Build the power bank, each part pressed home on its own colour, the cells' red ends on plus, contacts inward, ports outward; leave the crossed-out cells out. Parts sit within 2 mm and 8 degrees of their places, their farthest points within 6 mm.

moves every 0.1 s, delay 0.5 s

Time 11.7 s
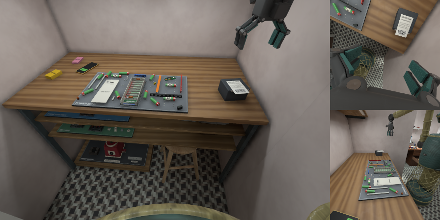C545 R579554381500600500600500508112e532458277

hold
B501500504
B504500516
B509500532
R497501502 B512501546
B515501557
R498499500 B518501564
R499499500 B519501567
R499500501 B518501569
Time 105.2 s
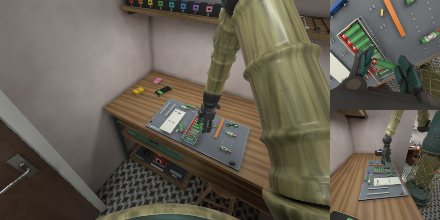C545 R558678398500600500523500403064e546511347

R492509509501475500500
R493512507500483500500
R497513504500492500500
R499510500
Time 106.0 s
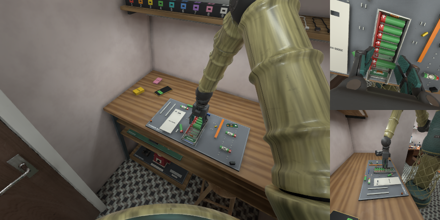C545 R551682406500600500585500447064e553517350

hold
R500499499
hold
hold
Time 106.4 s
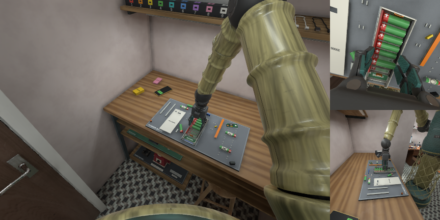C545 R550685407499600500586500449064e553519352

hold
R500505500
R500510499
R500509499
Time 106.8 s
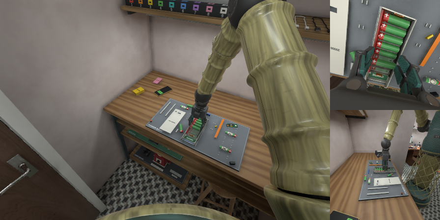C545 R550685406499600500586500449064e553519352

R500505499
R499502499
R499500499500499500510
R500500500500499499506
hold
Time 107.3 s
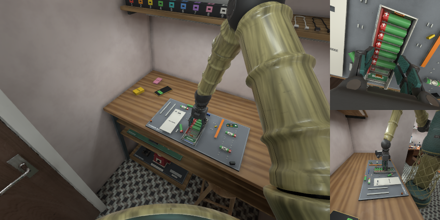C545 R550687406500600500586500449064e553521353

hold
R500499500
R500497500501501500500
R499495499503501499500
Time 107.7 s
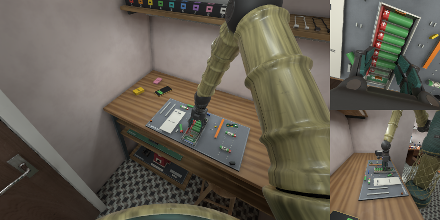C545 R550689406499600500587500450067e553522353

R499493499504500498500
R499493499504499497500
hold
R500500500501500500500
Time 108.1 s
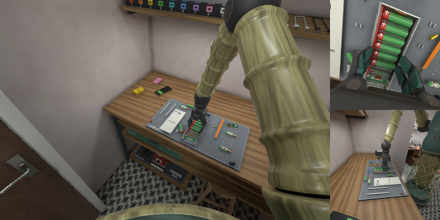C545 R550689406500600500587500450070e552522353

hold
R500500500500500500461
hold
hold
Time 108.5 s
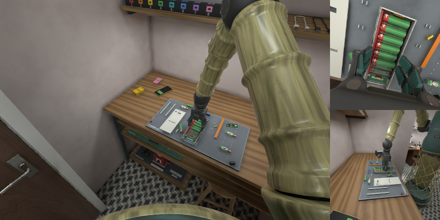C545 R550686406503600505587500450070e548519351

hold
hold
hold
R500501499
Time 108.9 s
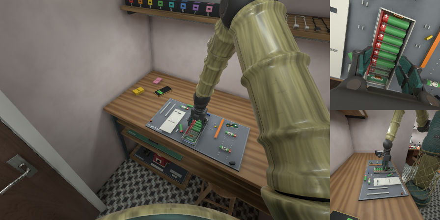C545 R550686406503600506587500450069e547519351

R499504499
R500507500
R500507500
R500508500
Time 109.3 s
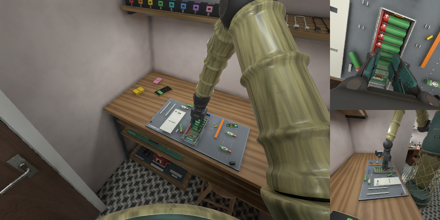C545 R550686406503600506587500450031e547519351

R500511500
R500511501
R500513501
R500514500
